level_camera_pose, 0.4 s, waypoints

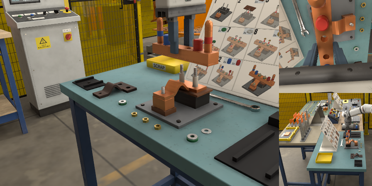R 92 126 608, 0 100 0, -85 0 -53, 32. Base. Camera 1120, -2 36 93, 100 6 0
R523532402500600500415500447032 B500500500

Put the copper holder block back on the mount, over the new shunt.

R527533399500600500421500439000
